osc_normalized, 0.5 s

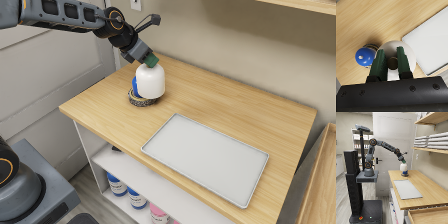R 572 -48 260, 60 -22 -76, -35 -94 0, 21. Camera 80 -529 648, 57 47 -67, 64 -77 0

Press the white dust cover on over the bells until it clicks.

[0.099, 0.175, -0.002, 0.001, 0.000, 0.015, 0.99]
